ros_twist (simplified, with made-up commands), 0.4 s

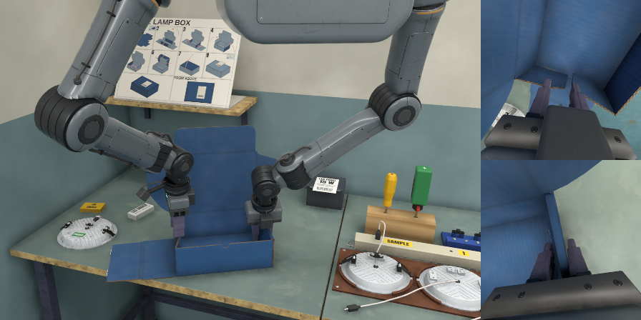R 261 10 36, 34 -5 -94, -3 -100 5, 26. L 250 247 86, 16 2 -99, -98 -11 -16, 35. Base. Camera -809 268 687, 92 -17 -36, -18 -98 1

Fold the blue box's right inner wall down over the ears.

right_twist: {linear: {x: -0.002, y: -0.008, z: 0.013}, angular: {x: 0.08, y: 0.00, z: 0.02}}
right_gripper: {position: 0.009}
left_twist: {linear: {x: 0.000, y: 0.000, z: 0.000}, angular: {x: 0.00, y: 0.00, z: 0.00}}
left_gripper: {position: 0.036}
cmd_vel: {linear: {x: 0.000, y: 0.000}, angular: {z: 0.000}}
